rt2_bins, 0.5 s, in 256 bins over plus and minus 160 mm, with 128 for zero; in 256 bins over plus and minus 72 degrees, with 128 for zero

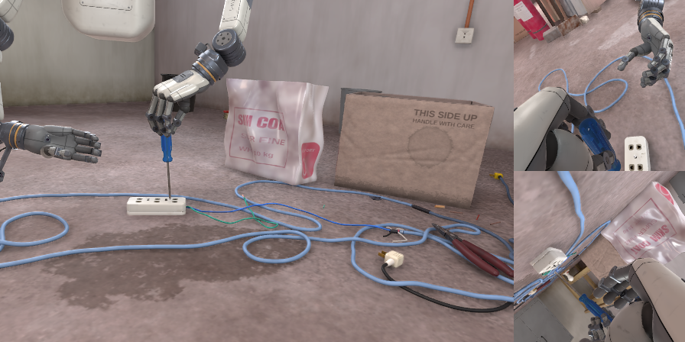R 391 -26 122, 74 67 3, -64 72 -28, 50, tips 15 14 124, 21 79 125, 4 79 125, -12 80 122, -27 82 109. L 430 159 195, -16 -15 -98, -33 94 -9, 11, tips 15 -33 123, 21 -59 126, 4 -61 125, -13 -52 122, -28 -55 109. Camera 1246 157 329, -93 25 -26, 24 97 7

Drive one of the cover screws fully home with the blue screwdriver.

0 128 128 128 128 128 128 123 128 128 128 128 128 128 128 128 128 128 128 128 128 128 128 130 126 130 128 130 224 254 128 128 128 128 128 128 128 128 128 128 128 128 128 128 128
